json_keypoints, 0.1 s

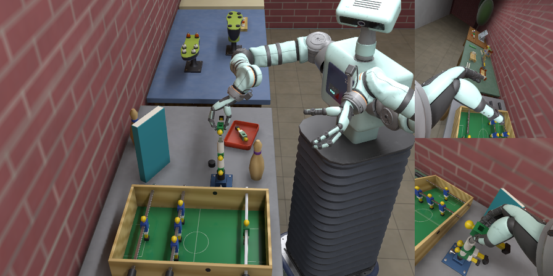R 534 -31 280, 13 33 -94, 92 -40 -1, 18, tips 12 24 104, 20 55 105, 6 55 105. L 441 386 534, 91 -33 -27, -25 -93 29, 81, tips 13 10 103, 18 -89 104, 3 -89 105. Base. Camera 958 1154 1185, -24 -76 -60, -95 32 -3
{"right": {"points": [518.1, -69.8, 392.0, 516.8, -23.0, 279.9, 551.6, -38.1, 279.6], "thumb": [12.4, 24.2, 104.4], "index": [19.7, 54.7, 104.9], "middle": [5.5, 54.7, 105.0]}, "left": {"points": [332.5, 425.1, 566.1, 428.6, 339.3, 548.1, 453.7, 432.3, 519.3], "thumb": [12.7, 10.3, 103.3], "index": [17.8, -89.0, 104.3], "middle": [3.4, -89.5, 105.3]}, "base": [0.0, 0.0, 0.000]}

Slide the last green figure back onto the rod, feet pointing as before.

{"right": {"points": [519.7, -68.9, 391.0, 523.8, -26.1, 278.3, 545.0, -35.1, 278.1], "thumb": [12.4, 36.2, 100.4], "index": [19.7, 49.7, 103.9], "middle": [5.2, 48.5, 102.8]}, "left": {"points": [332.6, 424.9, 566.2, 428.6, 339.0, 548.1, 453.7, 432.1, 519.4]}}
